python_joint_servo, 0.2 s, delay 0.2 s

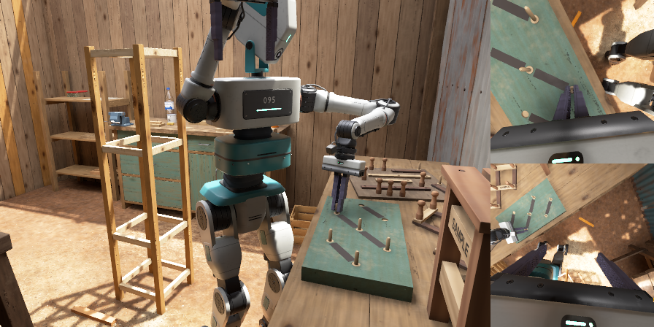R joints 164 -18 147 63 25 111 160, 405 -242 544, 0 0 -100, 0 -100 0, 128. L joints 78 49 -93 125 -104 75 8, 366 132 65, 6 -17 -98, -94 -35 0, 9. Torso joints 370. Base. Camera 1126 -659 515, -83 48 -27, 50 87 -1
right.servo_j([2.869, -0.315, 2.563, 1.098, 0.441, 1.942, 2.790])
right.gripper.move(0.128)
left.servo_j([1.369, 0.854, -1.619, 2.188, -1.823, 1.307, 0.135])
left.gripper.move(0.009)
torso.move(0.370)
base.move(0.000, 0.000, 0.000)

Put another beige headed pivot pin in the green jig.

right.servo_j([2.869, -0.317, 2.563, 1.098, 0.441, 1.941, 2.790])
left.servo_j([1.332, 0.934, -1.610, 2.219, -1.849, 1.213, 0.089])
left.gripper.move(0.000)
